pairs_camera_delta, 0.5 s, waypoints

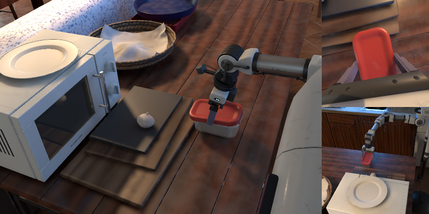R 181 12 1115, -9 67 74, 41 -65 64, 97. Camera 1561, -6 -79 -61

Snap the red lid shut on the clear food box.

position x=+7 y=+1 z=+6 rotation rx=-2.8 ry=-0.9 rz=+1.3 grip=-10
